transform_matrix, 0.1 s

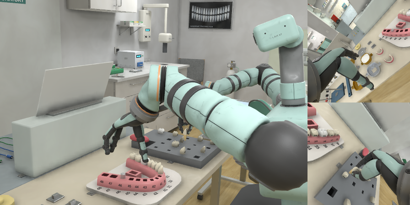R 474 -218 138, 0 0 -100, 100 3 0, 3, tips 13 28 104, 13 51 105, 6 37 54. L 348 370 267, 0 0 -100, -100 0 0, 81, tips 13 10 103, 18 -89 104, 3 -90 105. Base. Camera -63 947 556, 50 -84 -23, -86 -52 2
right matrix: -0.025 1.000 0.003 0.474 1.000 0.025 0.002 -0.218 0.002 0.003 -1.000 0.138; gripper: 0.003; thumb: 0.013 0.028 0.104; index: 0.013 0.051 0.105; middle: 0.006 0.037 0.054
left matrix: 0.000 -1.000 0.000 0.348 -1.000 0.000 0.002 0.370 -0.002 0.000 -1.000 0.267; gripper: 0.081; thumb: 0.013 0.010 0.103; index: 0.018 -0.089 0.104; middle: 0.003 -0.090 0.105
base: 0.000 0.000 0.000

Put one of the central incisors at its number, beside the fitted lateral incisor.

right matrix: -0.041 0.999 0.002 0.468 0.999 0.041 0.001 -0.164 0.001 0.002 -1.000 0.138; gripper: 0.000; thumb: 0.014 0.040 0.100; index: 0.015 0.038 0.100; middle: 0.006 0.037 0.053
left matrix: 0.000 -1.000 0.001 0.348 -1.000 0.000 -0.001 0.370 0.001 -0.001 -1.000 0.267
